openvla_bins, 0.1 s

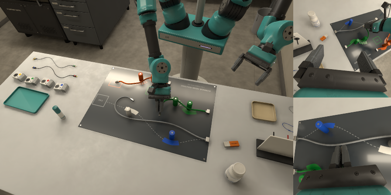R 60 53 878, -1 99 15, -97 -4 23, 5. L 388 -89 742, -57 79 23, -62 -60 51, 94. Camera 801, -8 -59 -80

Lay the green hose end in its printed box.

125 121 131 130 141 133 0 128 128 128 128 128 128 255
